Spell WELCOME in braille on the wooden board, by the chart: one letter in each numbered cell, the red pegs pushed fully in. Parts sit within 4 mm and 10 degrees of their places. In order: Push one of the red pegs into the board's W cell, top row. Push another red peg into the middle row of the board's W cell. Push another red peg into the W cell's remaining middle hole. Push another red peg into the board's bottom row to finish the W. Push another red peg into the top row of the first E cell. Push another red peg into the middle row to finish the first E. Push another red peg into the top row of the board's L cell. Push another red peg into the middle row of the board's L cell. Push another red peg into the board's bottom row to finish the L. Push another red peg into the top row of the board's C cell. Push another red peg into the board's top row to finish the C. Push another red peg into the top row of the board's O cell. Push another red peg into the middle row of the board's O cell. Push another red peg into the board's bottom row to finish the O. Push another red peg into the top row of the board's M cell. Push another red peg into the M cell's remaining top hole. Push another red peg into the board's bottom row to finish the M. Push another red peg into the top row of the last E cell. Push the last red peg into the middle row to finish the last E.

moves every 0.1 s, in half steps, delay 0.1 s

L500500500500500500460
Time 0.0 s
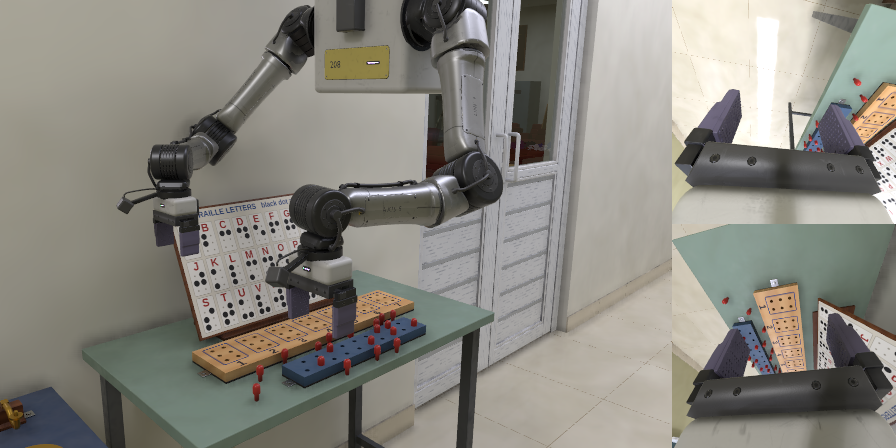C513 R417583543500600500431500572094e420533624 L495592463500600500431500572094e560543512

R504488487 L506494497500506500460
R514470468 L513486492500518500460
R523450446 L519482487500524500500
R530438437 L519480487500526500460
R534428435 L519480489500526500460
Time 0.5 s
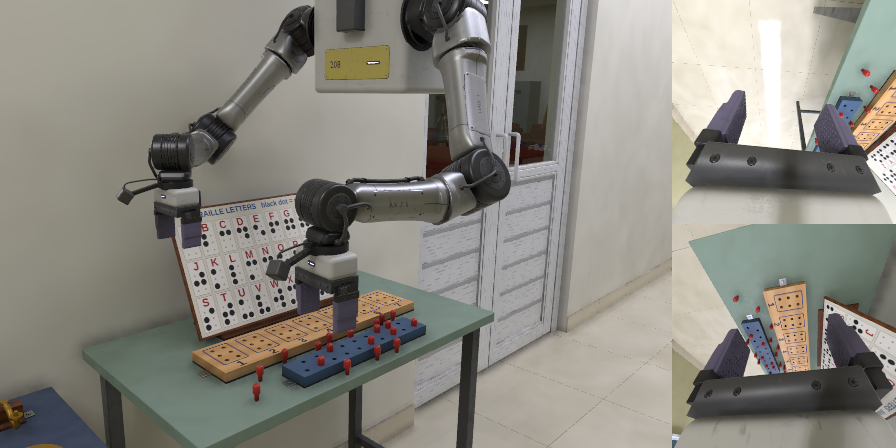C513 R421576535500600500431500572094e421531618 L498589462500600500441500580079e563542510

R538426436 L519480489500526500460
R540426438 L519480489500526500461
R540426440 L519480489500524500500
R543426442 L519480489500524500500
R545424444 L519480489500526500500
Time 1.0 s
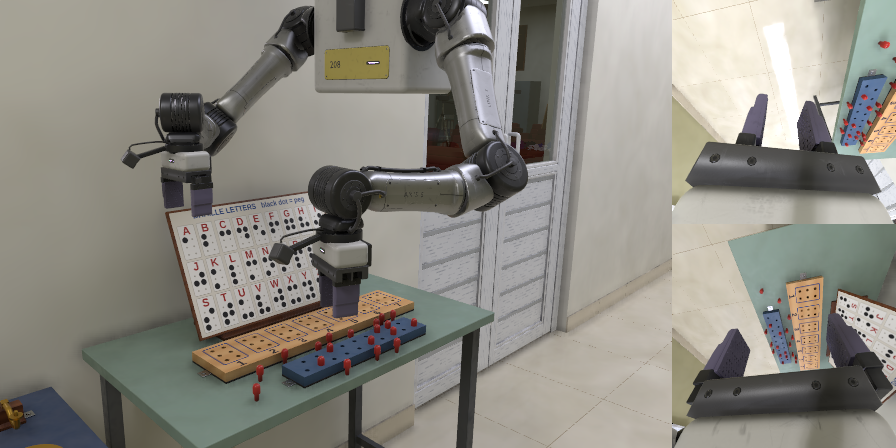C513 R432554516500600500431500572094e426522597 L503583459500600500464500593029e571538505

R545424446e516452435 L521480489502526500500
R545424446e502434437 L519480489502526500500
R543424446e494420440 L517480488500526500500
R545422448e496410440 L519480489500526500500
R546422450e503408443 L521480489500524500500
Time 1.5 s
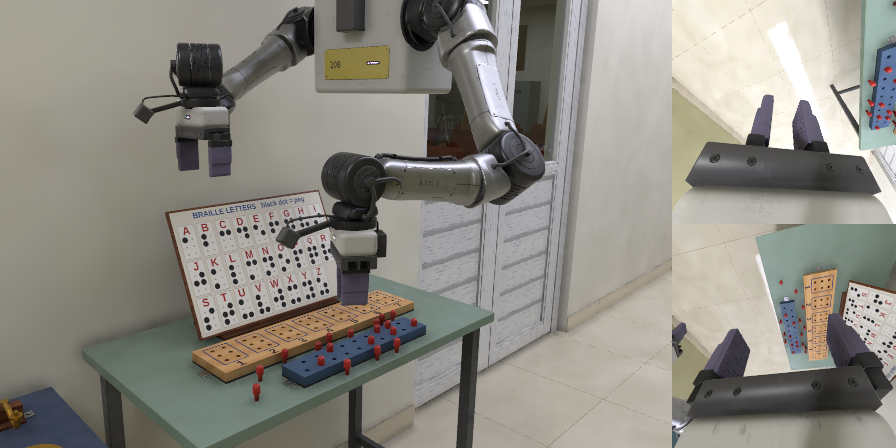C513 R443535503500600500431500572094e427509583 L508578456500600500485500599026e575534502

R546424451e513410446 L519482489500524500500
R548422451e521406447 L517482490500526500500
R550422451e532408449 L519480487500526500500
R544428454e536412455 L520480487500526500500
R537440463e538432465 L521480489500526500500
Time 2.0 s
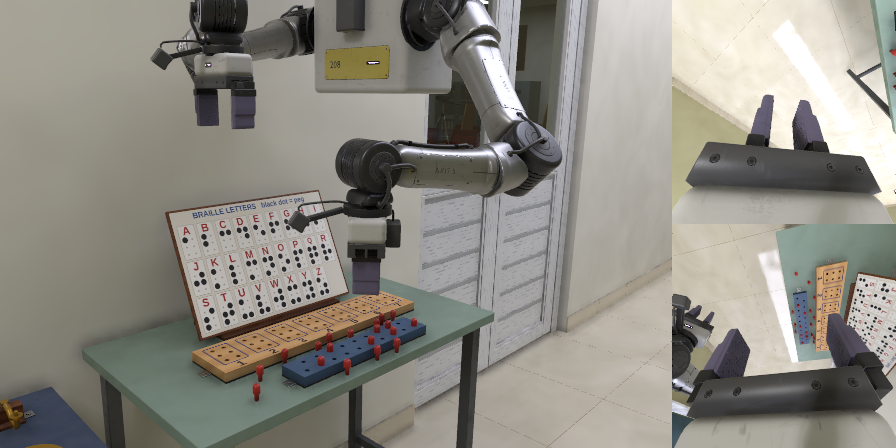C513 R456515490500600500431500572094e432484568 L513573453500600500509500600026e581530498

R523460475 L513486494500518500500
R511484490 L506494497500508500500
hold
hold
hold
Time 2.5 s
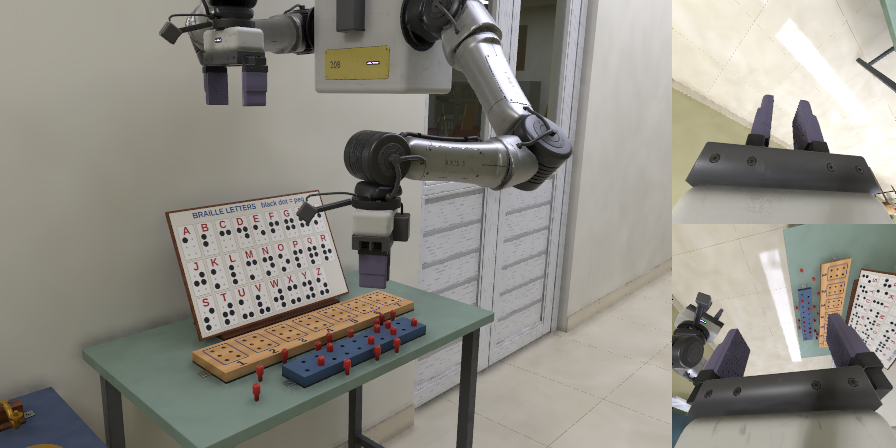C513 R460508486500600500431500572094e438474563 L515570452500600500520500598026e584527497

B498500496
R500500500 B494500486
B488500473
B482500460
B477499448
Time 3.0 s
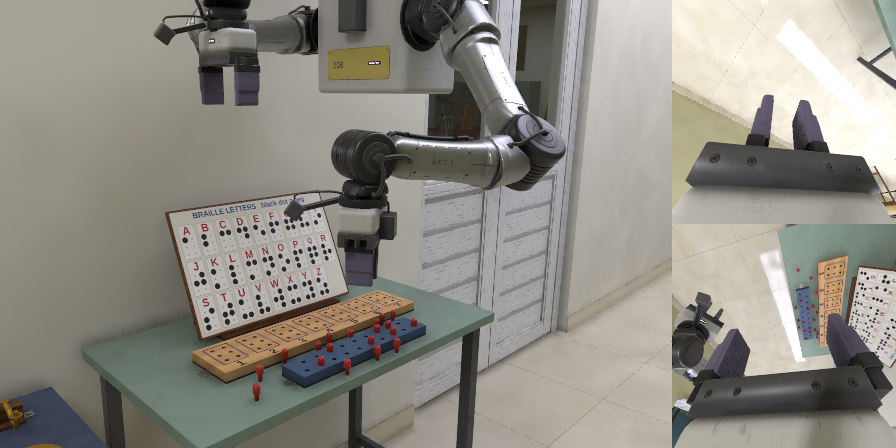C513 R455507494500600500436500577094e438474573 L507570456500600500527500596026e578527496

B472498439
B468496431
B467494427
B466493424
B467491424
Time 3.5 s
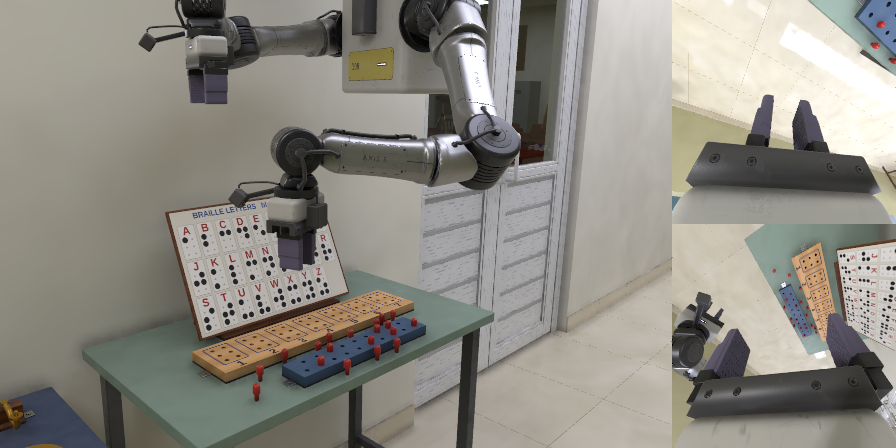C513 R440508525500600500455500589094e440474601 L482570476500600500548500588026e563527498

B469489427
B472489434
B476489443
B481490453
B487492464
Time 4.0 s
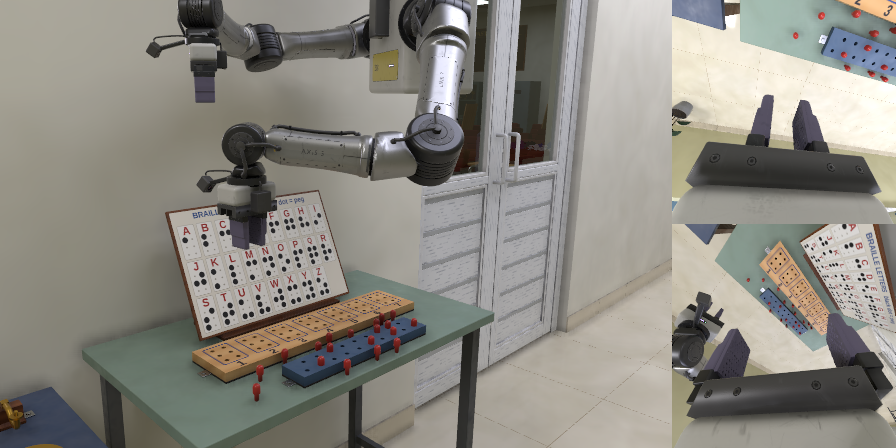C513 R431508564500600500479500598094e451474639 L460570506500600500568500573026e543527508

B492494477
B497498491
hold
hold
hold
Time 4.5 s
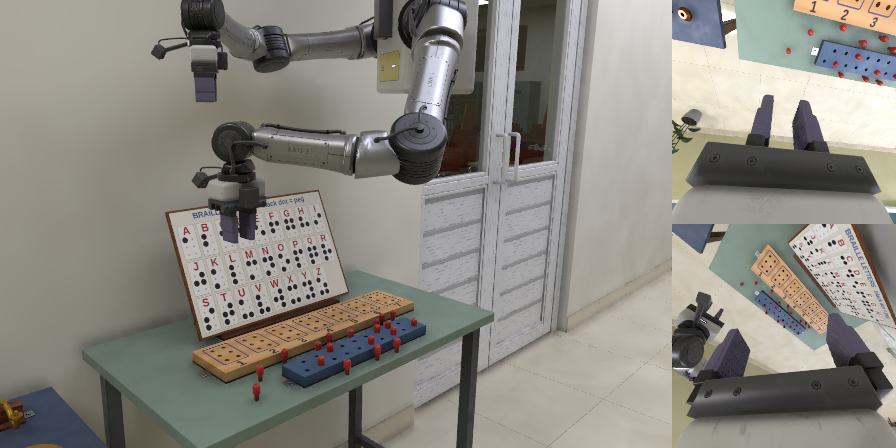C513 R429507573500600500484500599094e454474650 L455570513500600500572500569026e537527512

hold
hold
hold
hold
R500506500e500506500 L500506500e500506500
R500518500e500518500 L500518500e500518500
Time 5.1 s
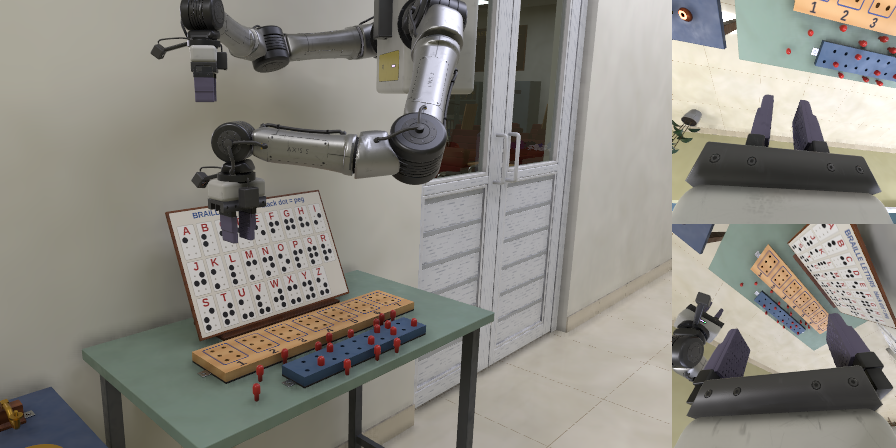C513 R429508573500600500484500599094e454474650 L455570514500600500572500569026e537527512

R500530500e500530500 L500530500e500530500
R500540500e500538500 L500540500e500538500
R500548500e500546500 L500548500e501544501
R500554500e500550500 L500554500e500546503
R500548500e500546500 L501548501e501544501
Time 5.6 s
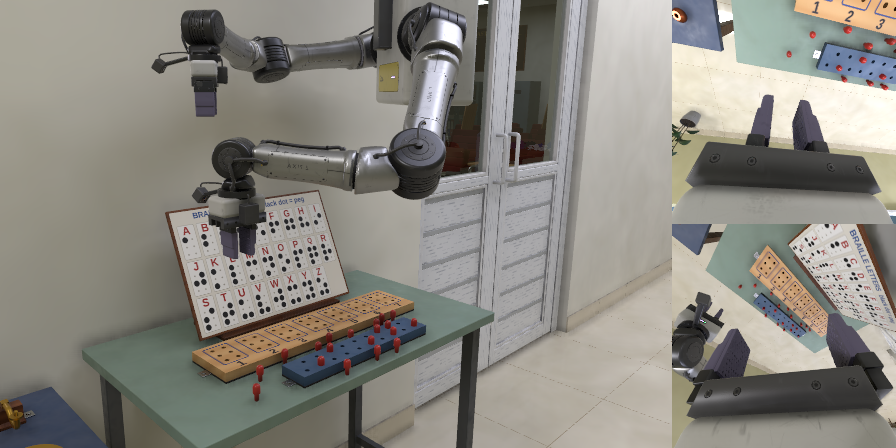C513 R429518573500600500484500599094e455486650 L455581514500600500572500569026e537538512

R500542500e500542500 L500540500e500542500
R500540500e500540500 L500540500e500542500
R500542500e500542500 L500542500e500542500
R500538500e500540500 L500540500e500540500
R500538500e500540500 L500538500e500540500
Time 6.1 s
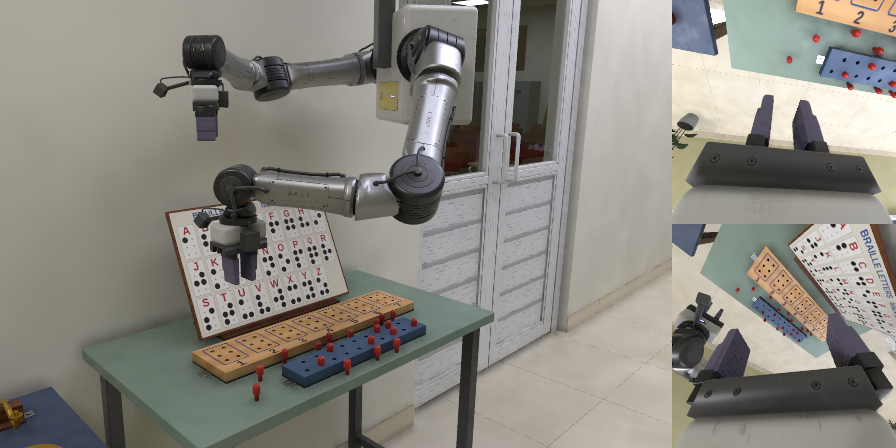C513 R429529573500600500484500599094e455495650 L455591514500600500572500569026e537547512

R500540500e500540500 L500540500e500540500
R500538500e500540500 L500538500e499540499
R500540500e500540500 L500540500e499540499
R500542500e500542500 L499540499e500542500
R500542500e500542500 L500540500e500542500
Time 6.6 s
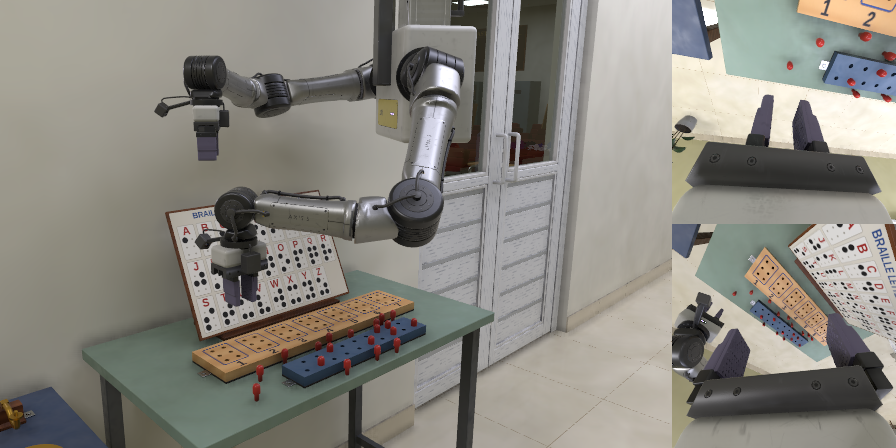C513 R429539573500600500484500599094e455506650 L455602514500600500572500569026e537557512

R500540500e500540500 L500542500e500542500
R500538500e500540500 L500540500e500542500
R500532500e500538500 L500532500e500540497
R500522500e500528500 L500522500e500530497
R500510500 L500510500
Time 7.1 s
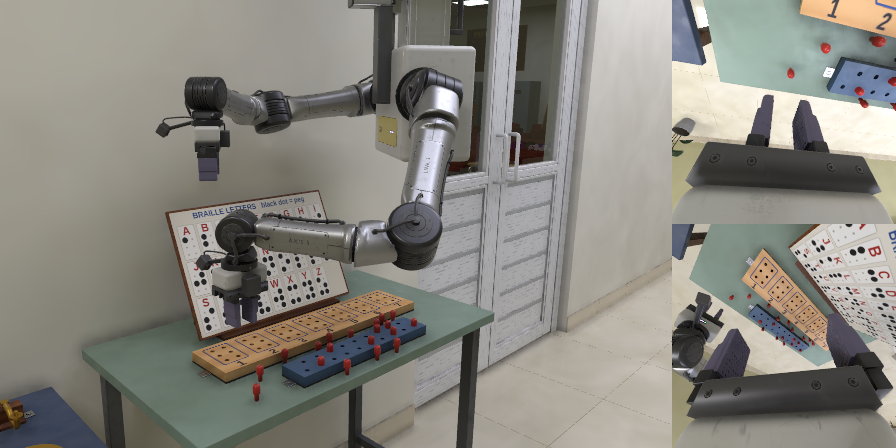C513 R429551573500600500484500599094e454518650 L455613514500600500572500569026e537570512

hold
hold
hold
hold
L510524499
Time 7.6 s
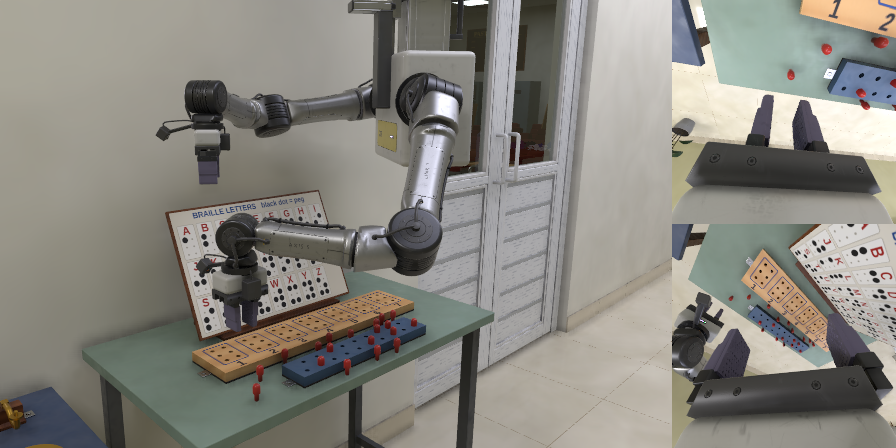C513 R429551573500600500484500599094e454518650 L455614514500600500572500569026e537570512

L518548499
L525560501
L521560502
L516560499
L511560501
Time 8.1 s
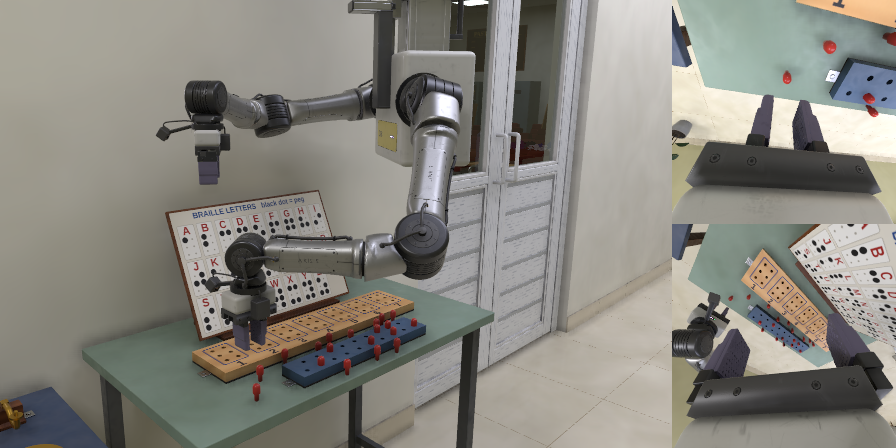C513 R429551573500600500484500599094e454518650 L460627514500600500572500569026e541574514

L508558500
L507554502
L503540500
L501524499
L500510497
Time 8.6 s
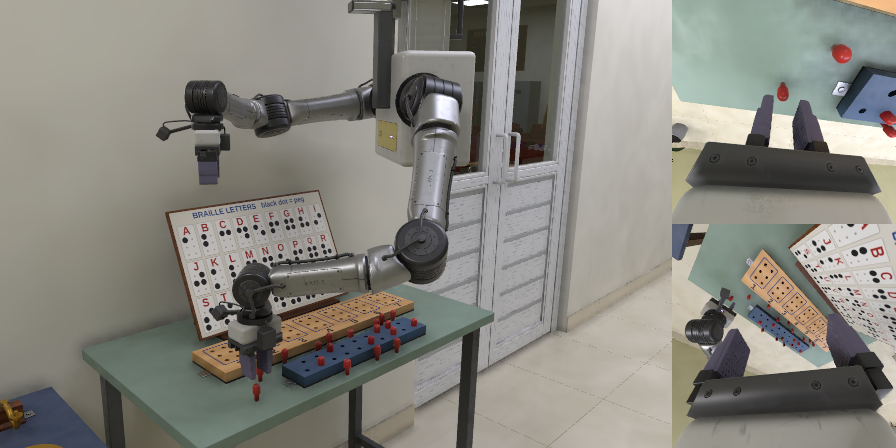C513 R429551573500600500484500599094e454518650 L461640514500600500572500569026e541577518

L500504500
hold
hold
L500520500
L500540500
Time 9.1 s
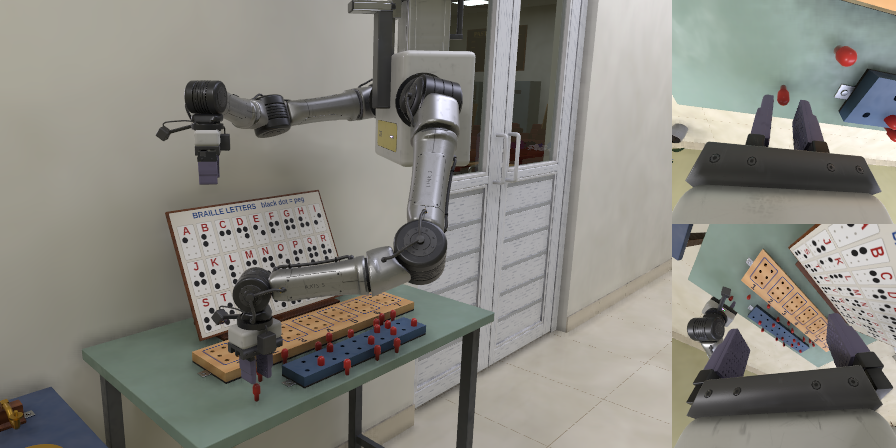C513 R429551573500600500484500599094e454518650 L461641514500600500572500569026e541577518

L500540503
L500524500
L500510497
hold
hold
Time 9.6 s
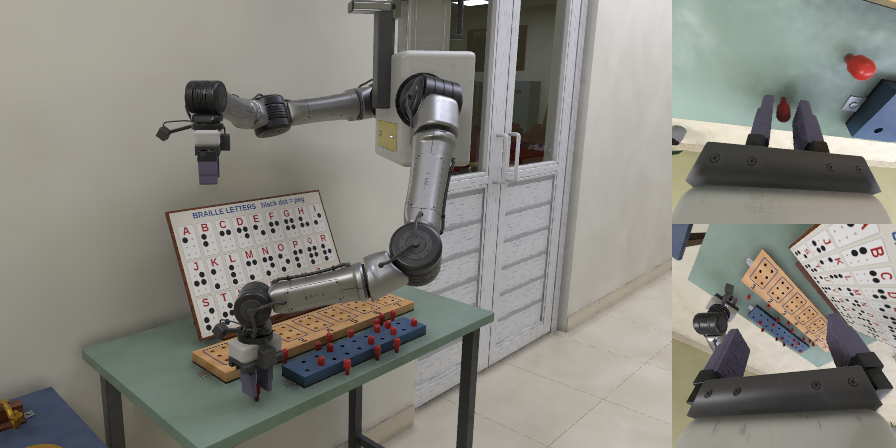C513 R429551573500600500484500599094e454518650 L461648514500600500572500569026e540579520

L500500500500500500474
L500500500
hold
hold
hold
hold
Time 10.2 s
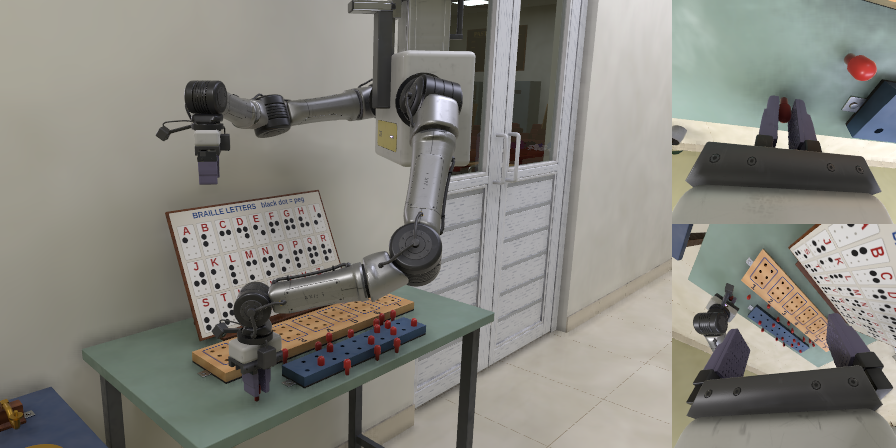C513 R429551573500600500484500599094e454518650 L461648514500600500572500569014e540579520

L500496500
L500472500
L499444501
L491436517
L480446537
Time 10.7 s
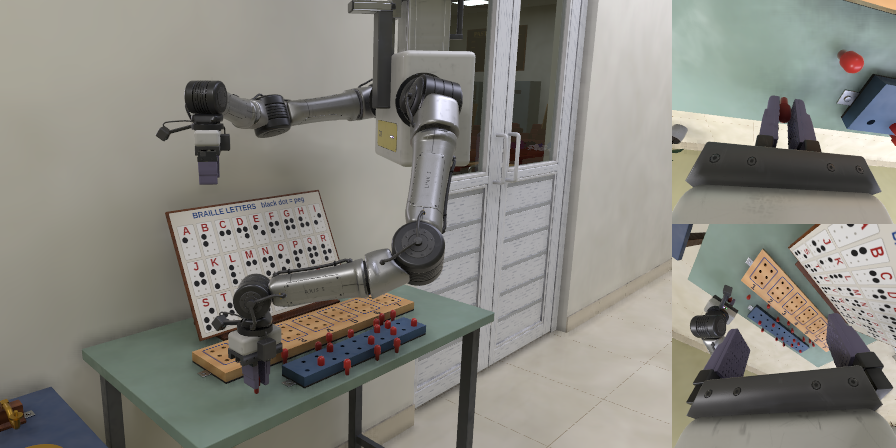C513 R429551573500600500484500599094e454518650 L461640514500600500572500569014e541577518

L467470559
L461490573
L458498579
L458500579
L457500577
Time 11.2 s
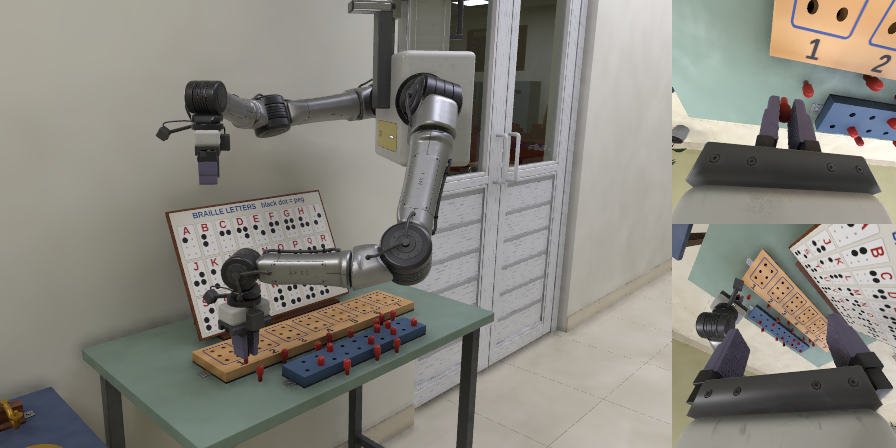C513 R429551573500600500484500599094e454518650 L452635531500600500572500569014e532580525

L455500579
L458500579
L460502577
L458504576
L461510570
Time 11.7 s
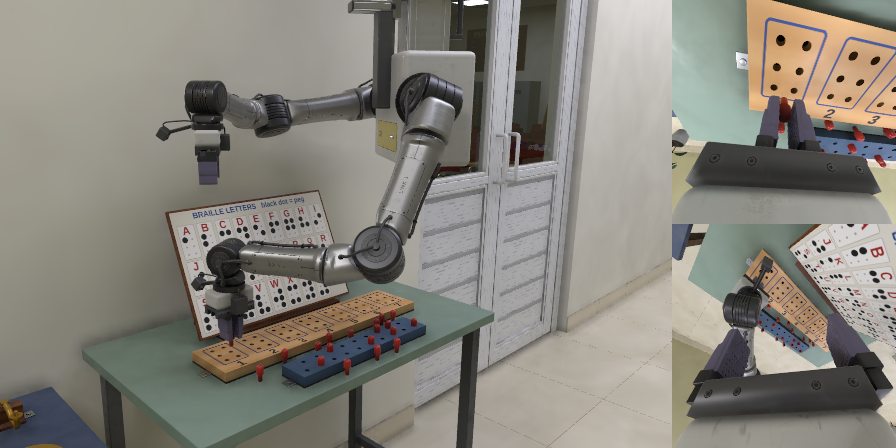C513 R429551573500600500484500599094e454518650 L442635550500600500572500569014e522583535

L472520550
L487528525
L498524507
L500514500
hold
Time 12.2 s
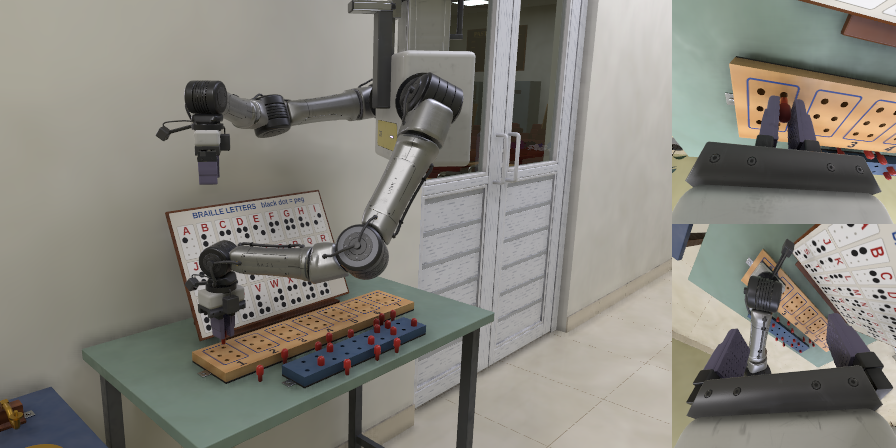C513 R429551573500600500484500599094e454518650 L436640561500600500572500569014e515584544

L499502501
hold
L500500500
hold
L501502499
L501508499
L501512499
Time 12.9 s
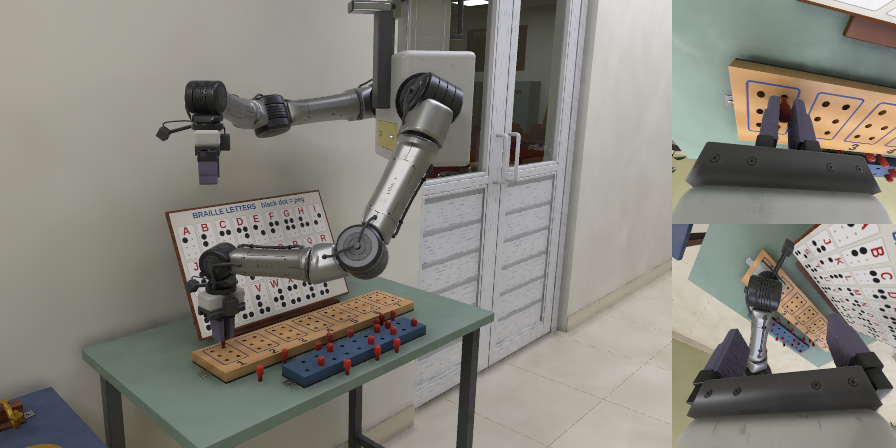C513 R429551573500600500484500599094e454518650 L435641561500600500572500569014e515585544

L501514501
L500514500
L500514500
hold
hold
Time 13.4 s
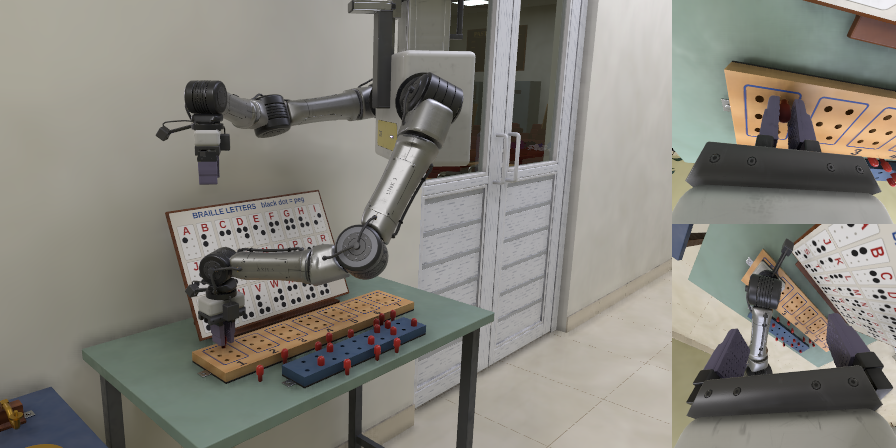C513 R429551573500600500484500599094e454518650 L435644561500600500572500569014e514585545

hold
L500518500
L500528500
L500522500
L500512500
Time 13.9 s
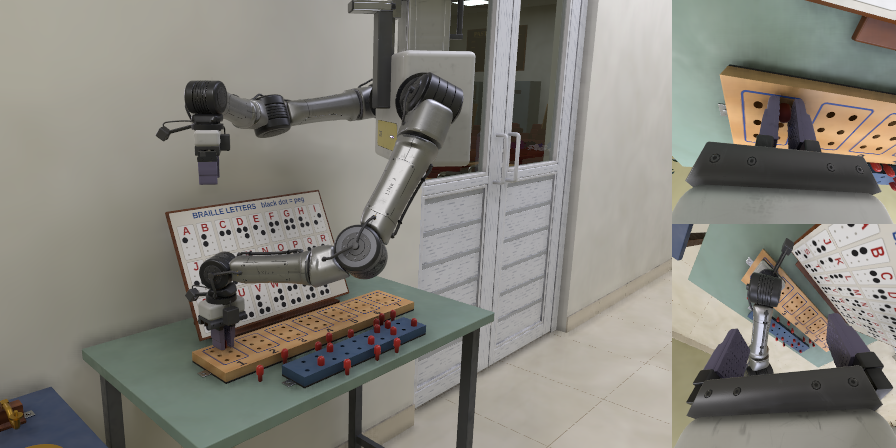C513 R429551573500600500484500599094e454518650 L435646561500600500572500569014e514585546

hold
hold
L500506500
L500500500500500500510
L500500500500500500506
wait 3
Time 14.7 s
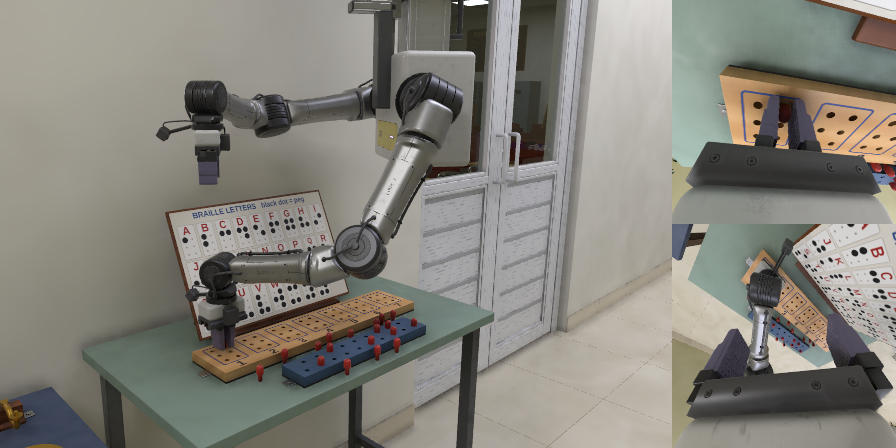C513 R429551573500600500484500599094e454518650 L435646561500600500572500569023e514585546

hold
L501496499500500500506
L501474499
L507452499
L529454493e534508478
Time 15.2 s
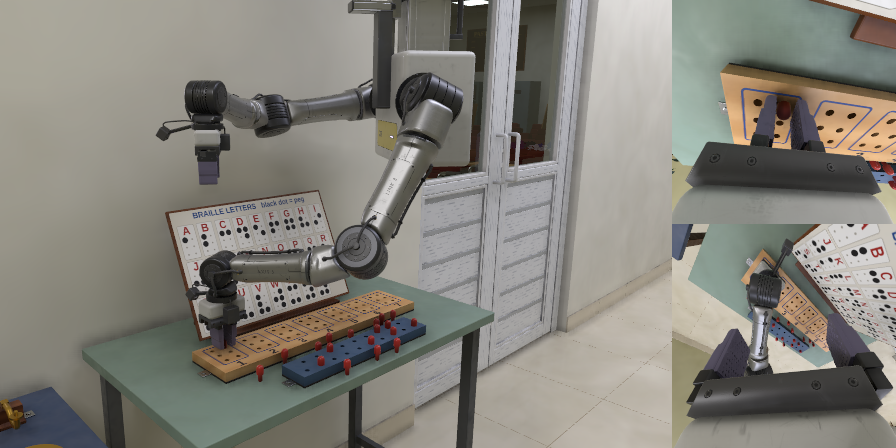C513 R429551573500600500484500599094e454518650 L436644561500600500572500569025e515585545

L556470487
L574488484
L577496481500500500500
L577500481
L577502481
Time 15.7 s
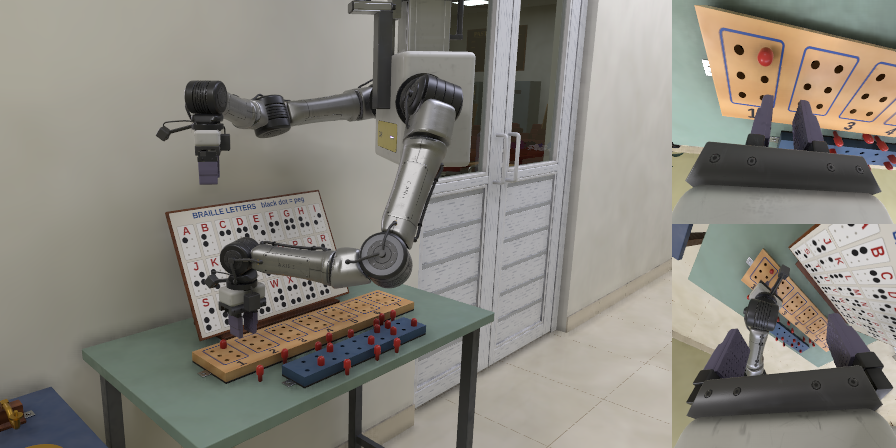C513 R429551573500600500484500599094e454518650 L452637557500600500572500569026e533587535

L580502481
L576502482
L564508485
L550514487
L530516492
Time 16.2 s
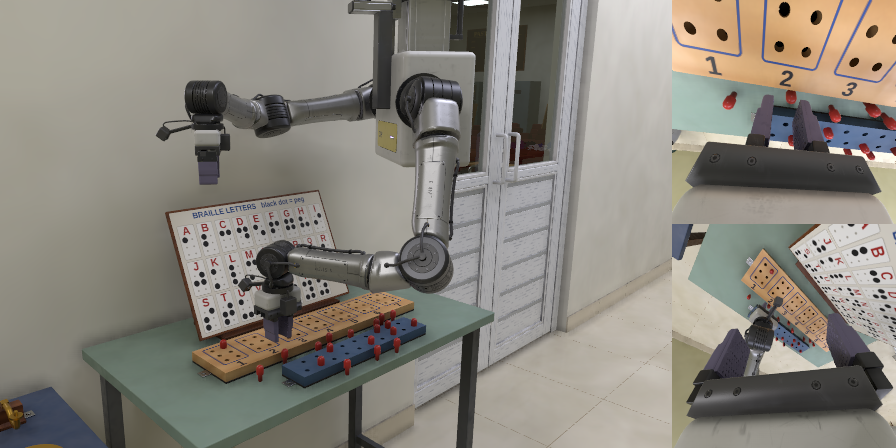C513 R429551573500600500484500599094e454518650 L470638553500600500572500569026e548586528

L513516496
L503510500
hold
hold
hold
L500522500
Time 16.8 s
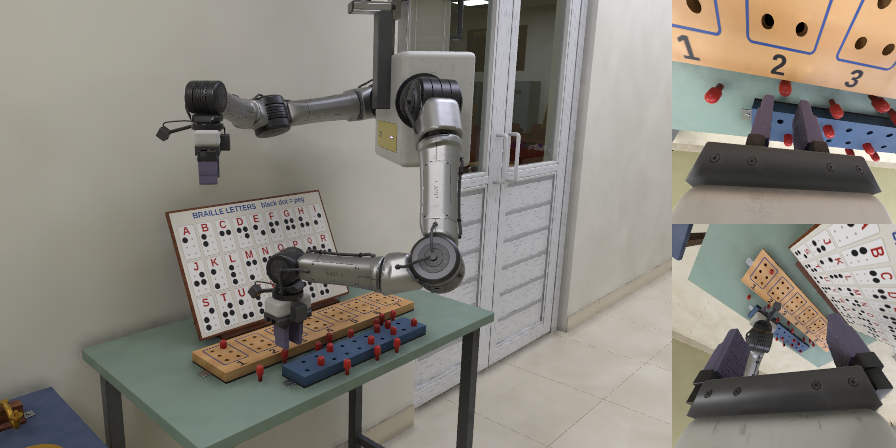C513 R429551573500600500484500599094e454518650 L474641552500600500572500569026e552586527

L500544500
L500542500
L500524500
L499510499
hold
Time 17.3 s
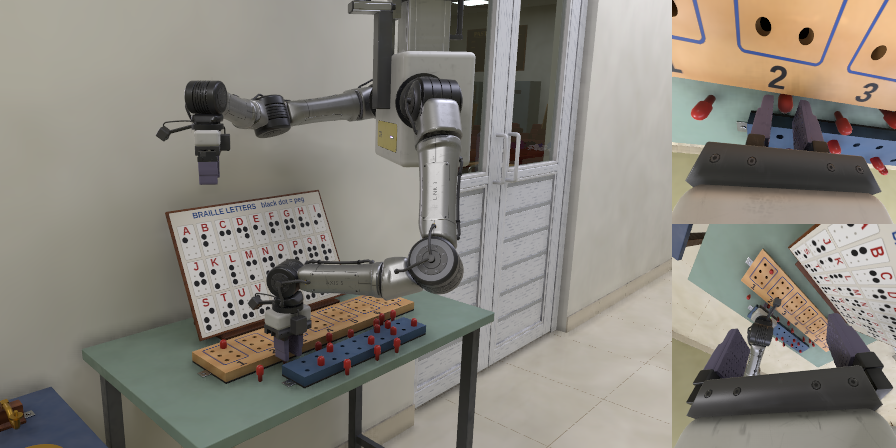C513 R429551573500600500484500599094e454518650 L474648552500600500572500569026e551587529

hold
L501500501500500500474
hold
hold
hold
hold
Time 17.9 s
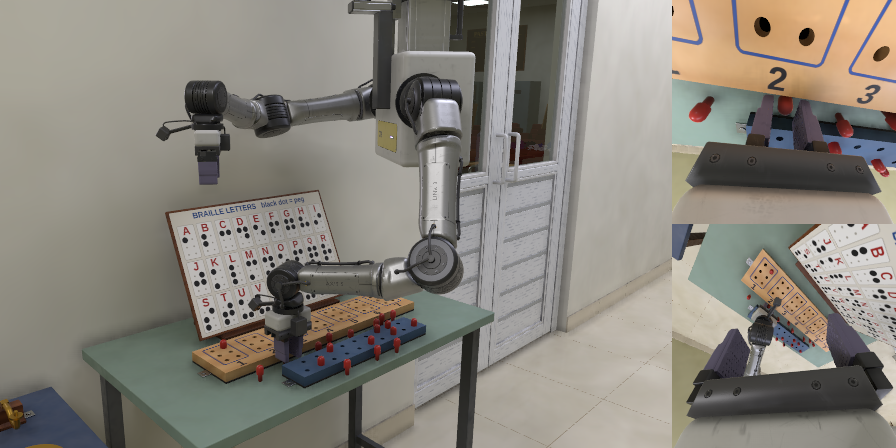C513 R429551573500600500484500599094e454518650 L474649552500600500572500569020e551587530

hold
L499494499
L499470499
L496444498
L480438496
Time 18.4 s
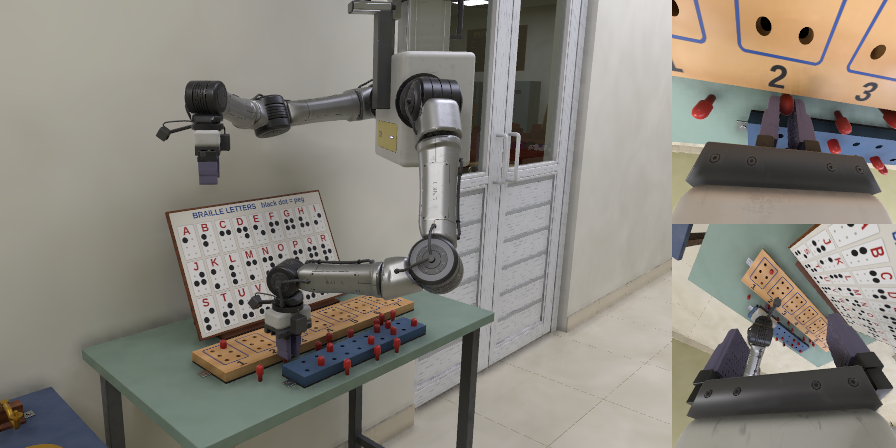C513 R429551573500600500484500599094e454518650 L474646552500600500572500569014e551587529

L458446495
L431468495
L413488493
L406498491
L406500491
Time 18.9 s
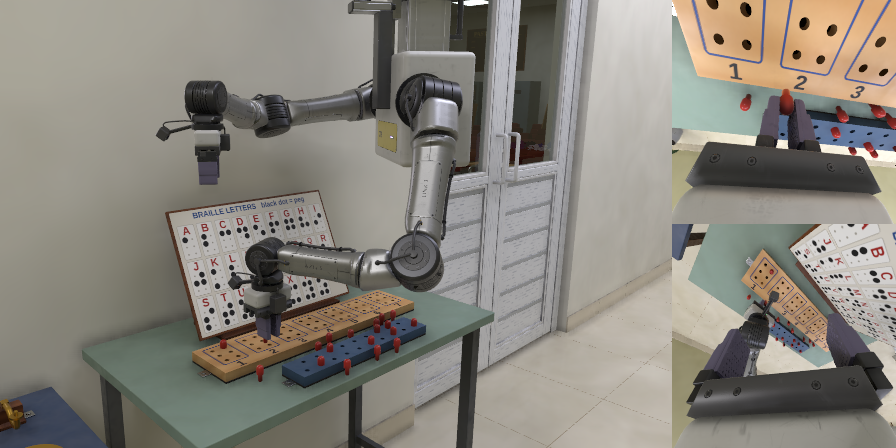C513 R429551573500600500484500599094e454518650 L458635551500600500572500569014e535585530

L408504491
L418510493
L446520495
L473528497
L493526498
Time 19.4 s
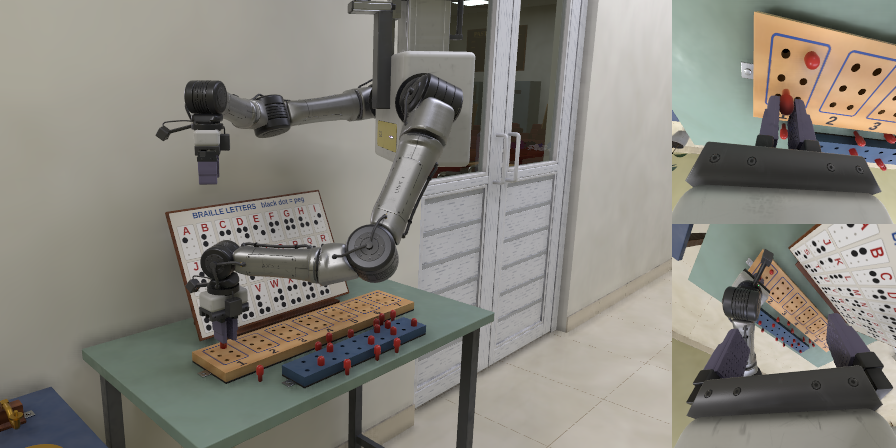C513 R429551573500600500484500599094e454518650 L439637549500600500572500569014e519583536

L499516501
L500506500
hold
hold
hold
L500504500
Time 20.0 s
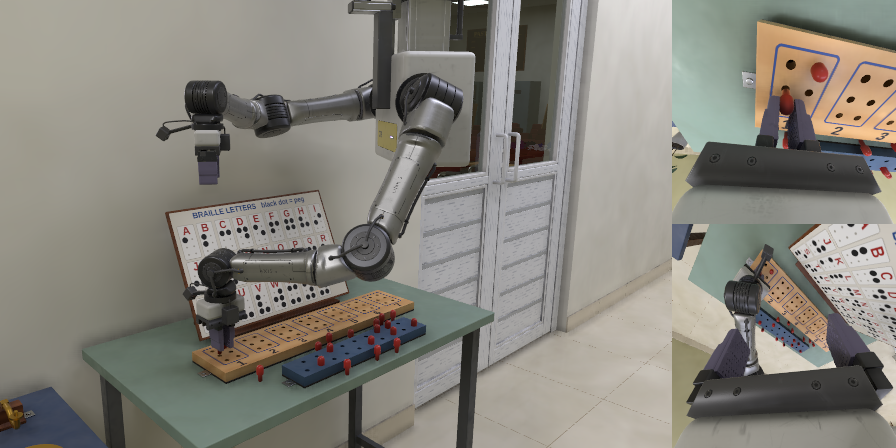C513 R429551573500600500484500599094e454518650 L438641549500600500572500569014e518583537

L499508499
L500514500
L500520500
L500528500
L501532499
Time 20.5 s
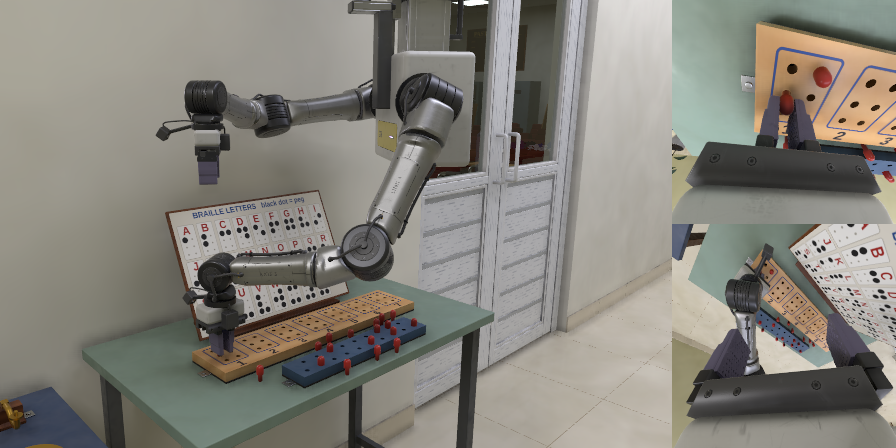C513 R429551573500600500484500599094e454518650 L437644549500600500572500569014e517583538

L503528500
hold
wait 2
L501506499
L501500499499500499510
L501500499499500499506
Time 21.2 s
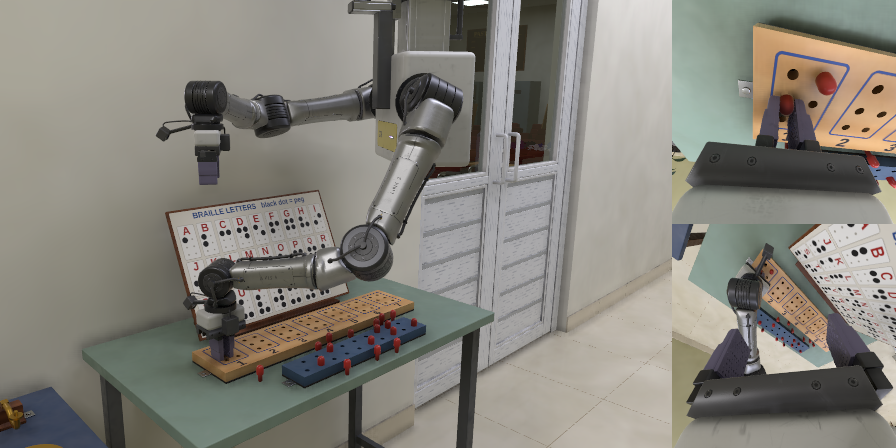C513 R429551573500600500484500599094e454518650 L437646549500600501572500569014e517584539

hold
hold
L500494503
L500474503500500500506
L503454497
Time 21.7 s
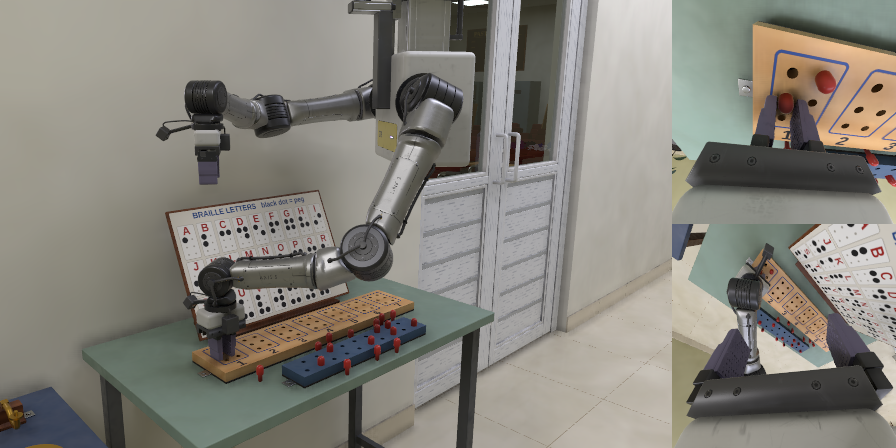C513 R429551573500600500484500599094e454518650 L438644549500600500572500569020e517583538

L521454484
L542470472
L555486466e557504467
L557496464
L557500464
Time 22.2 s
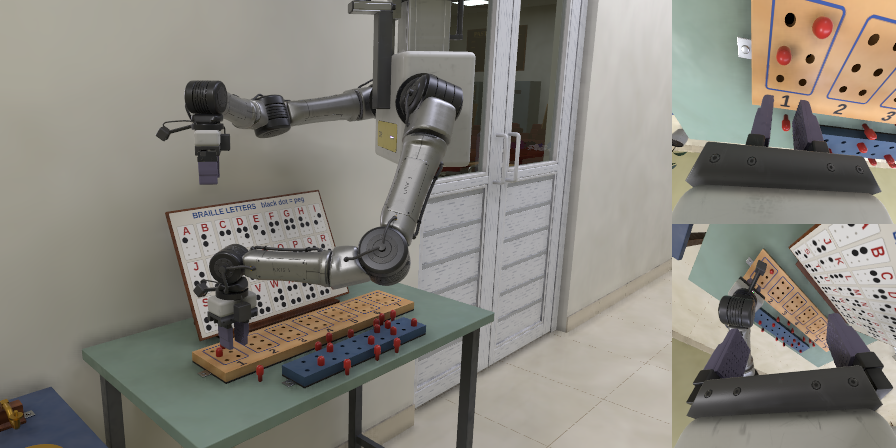C513 R429551573500600500484500599094e454518650 L447637543500600500572500569026e525583532

L558502463
L553508466
L542514472
L525516486
L513516494
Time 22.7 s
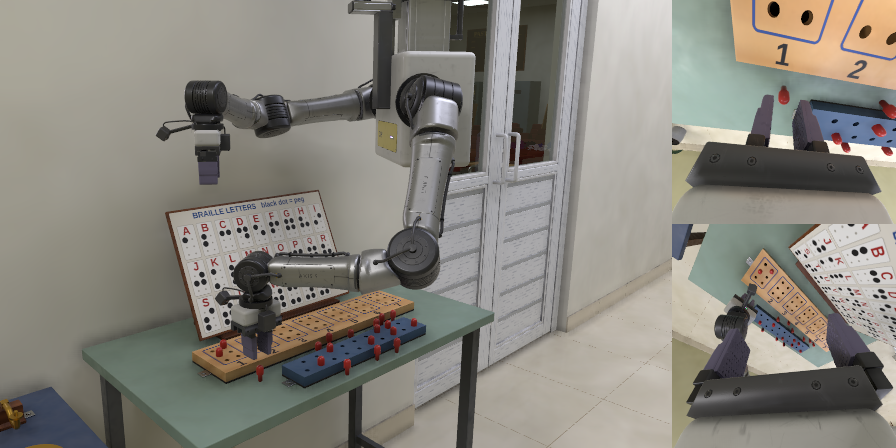C513 R429551573500600500484500599094e454518650 L460639534500600500572500569026e540582524

R500500500 L501510499
L500504500
hold
hold
L500522500
L500542500
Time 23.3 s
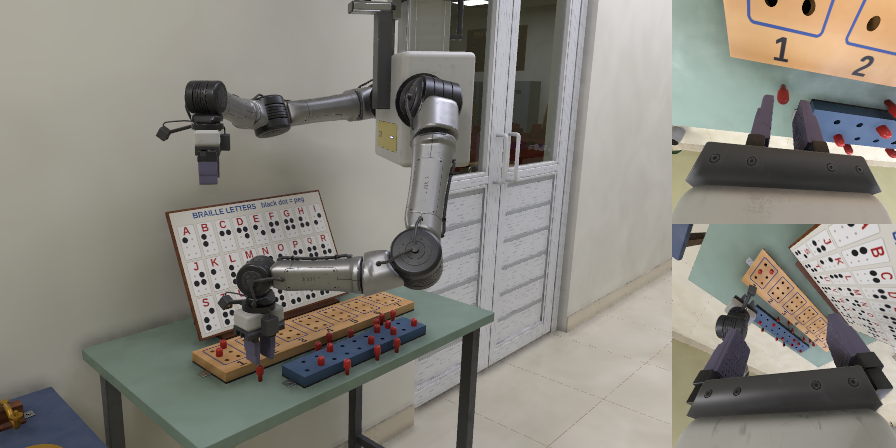C513 R429551573500600500484500599094e454518650 L461641534500600500572500569026e541582524

L500540500
L500524500
L499510499
hold
L499500501
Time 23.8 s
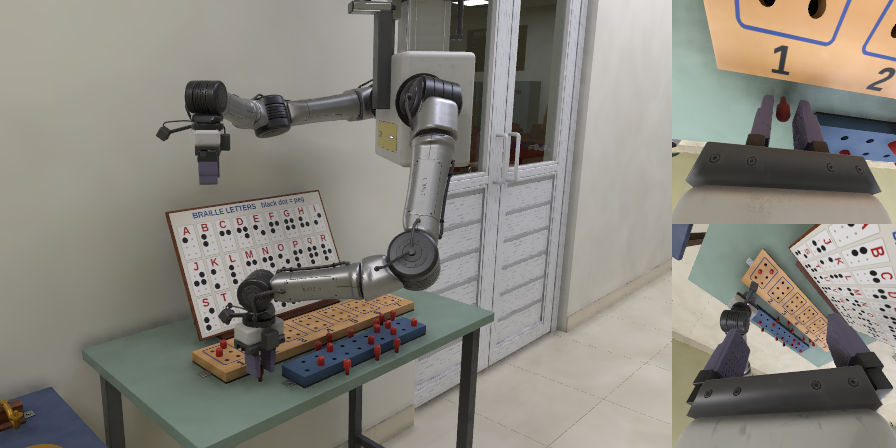C513 R429551573500600500484500599094e454518650 L461648534500600500572500569026e540584526

L499500501500500500474
hold
hold
hold
hold
